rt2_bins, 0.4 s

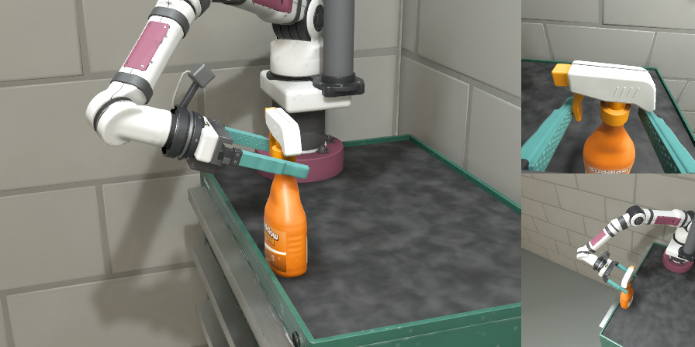R 137 373 1122, -94 -2 -35, -1 100 -3, 80. Camera 424 1302 1474, -24 -90 -36, -96 27 -2

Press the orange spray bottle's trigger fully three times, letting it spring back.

0 128 134 127 127 128 128 135
